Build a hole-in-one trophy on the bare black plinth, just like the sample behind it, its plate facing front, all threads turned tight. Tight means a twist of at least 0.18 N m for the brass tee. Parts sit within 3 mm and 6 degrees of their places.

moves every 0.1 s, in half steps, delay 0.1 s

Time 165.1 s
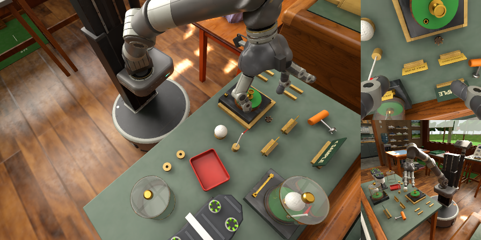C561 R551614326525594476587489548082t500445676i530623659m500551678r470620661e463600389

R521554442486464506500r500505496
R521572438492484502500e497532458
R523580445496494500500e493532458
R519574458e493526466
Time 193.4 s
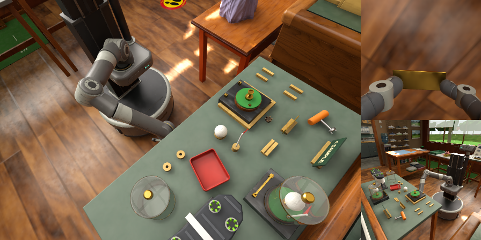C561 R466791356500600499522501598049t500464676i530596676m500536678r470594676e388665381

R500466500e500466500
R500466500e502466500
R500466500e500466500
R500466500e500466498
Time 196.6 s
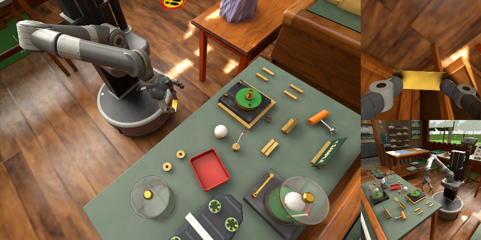C561 R479685379541591496516497599049t500464676i530596676m500536678r470594676e357611408

R523410525499496476500
R523412523499496478500
R525410523497498478500e476512505
R525410523497498478500e478514501
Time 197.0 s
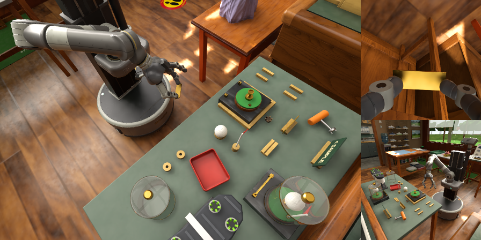C561 R485665384556583495514497599049t500464676i530596676m500536678r470594676e351612411

R523410523497496476500e482512502
R524412521497496476500
R524410519497498478500
R526410517497498478500
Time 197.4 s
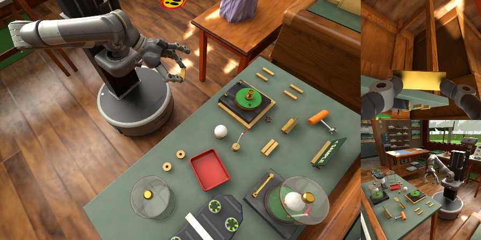C561 R490647388568573494511498599049t500464676i530596676m500536678r470594676e348614412

R526410519497496478500
R526410517497496476500
R526408513497498476500
R524408511497498478500
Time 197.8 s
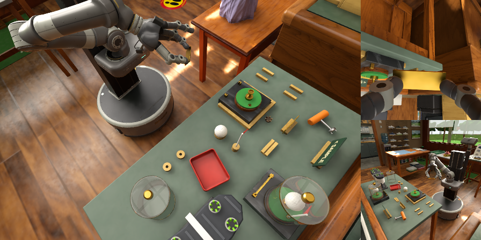C561 R496626392579561494509499600049t500464676i530596676m500536678r470594676e348614411

R524410509496498480500
R524414503496498484500
R522422499498500488500
R516438496498500492500
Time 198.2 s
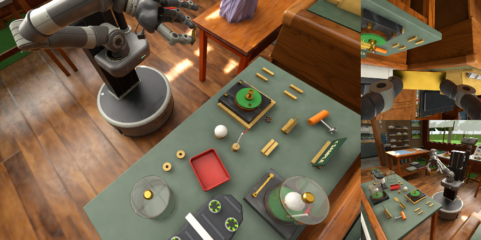C561 R501606393587550493508500600049t500464676i530596676m500536678r470594676e351612410

R510458496
R506478496500500498500
hold
hold
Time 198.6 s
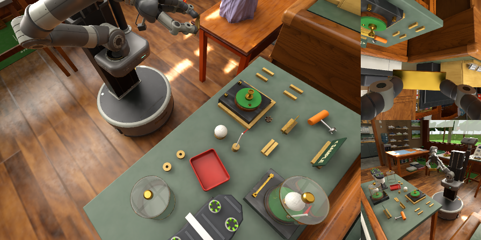C561 R504598393588548493508500600049t500464676i530596676m500536678r470594676e355610410

hold
B501500500
B508500500
B520500500
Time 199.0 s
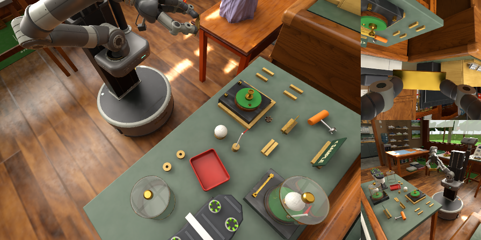C561 R504598392588547493508500600049t500464676i530596676m500536678r470594676e356610409

B534500500
B546500500
B553500500
B556500499
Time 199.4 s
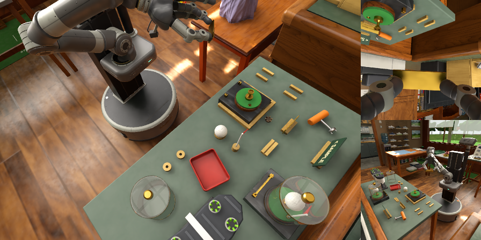C561 R519598379588547493508500600049t500464676i530596676m500536678r470594676e370610396

B556500499
B552500500
B545500500
B533500500
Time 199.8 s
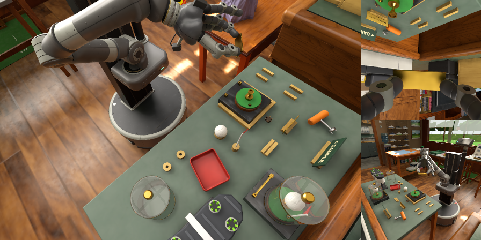C561 R534599365588547493508500600049t500464676i530596676m500536678r470594676e384610384

B519500500
hold
hold
hold
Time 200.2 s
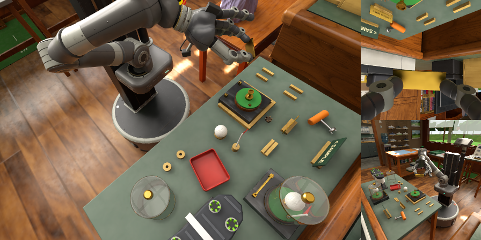C561 R539598360588547493508500600049t500464676i530596676m500536678r470594676e391610378

hold
hold
R502506496510506502500
R506514492522512505500
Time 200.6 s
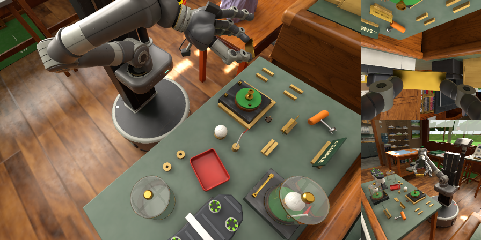C561 R539598360588548493508499600049t500464676i530596676m500536678r470594676e391610378

R508514494534518507500
R508512494542526511500
R506510494546530513500
R506508494548534511500
